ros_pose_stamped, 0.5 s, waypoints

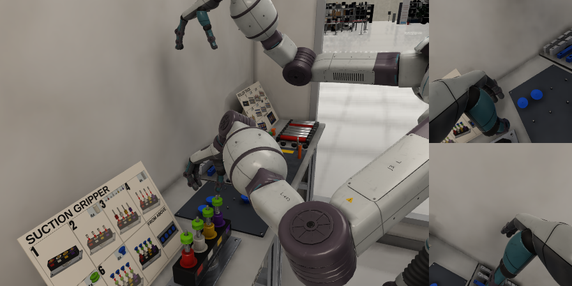R 837 -53 582, 0 0 -100, 100 0 0, 119, tips 21 -14 152, 30 130 154, 6 130 155. L 696 190 155, 1 0 -100, -100 0 -1, 53, tips 21 -21 153, 34 -95 155, 9 -95 154. Base. Camera 261 1032 670, 40 -84 -36, -91 -42 -4
right_pose: {position: {x: 0.8367, y: -0.0534, z: 0.5821}, orientation: {x: 0.707, y: 0.707, z: 0.000, w: 0.002}}
right_gripper: {position: 0.1190}
right_thumb: {thumb_x: 0.0213, thumb_y: -0.0136, thumb_z: 0.1519}
right_index: {index_x: 0.0299, index_y: 0.1296, index_z: 0.1536}
right_middle: {middle_x: 0.0057, middle_y: 0.1302, middle_z: 0.1545}
left_pose: {position: {x: 0.6961, y: 0.1901, z: 0.1551}, orientation: {x: -0.706, y: 0.708, z: -0.002, w: 0.002}}
left_gripper: {position: 0.0532}
left_thumb: {thumb_x: 0.0211, thumb_y: -0.0213, thumb_z: 0.1532}
left_index: {index_x: 0.0337, index_y: -0.0946, index_z: 0.1547}
left_middle: {middle_x: 0.0093, middle_y: -0.0952, middle_z: 0.1545}
base: {forward: 0.0000, left: 0.0000, turn_left: 0.000}

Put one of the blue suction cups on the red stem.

right_pose: {position: {x: 0.8360, y: -0.0533, z: 0.5822}, orientation: {x: 0.707, y: 0.707, z: 0.000, w: 0.002}}
left_pose: {position: {x: 0.7405, y: 0.1396, z: 0.0940}, orientation: {x: -0.706, y: 0.708, z: -0.010, w: 0.011}}
left_gripper: {position: 0.0534}
left_thumb: {thumb_x: 0.0212, thumb_y: -0.0214, thumb_z: 0.1532}
left_index: {index_x: 0.0338, index_y: -0.0951, index_z: 0.1547}
left_middle: {middle_x: 0.0093, middle_y: -0.0948, middle_z: 0.1544}
base: {forward: -0.0001, left: 0.0000, turn_left: 0.000}
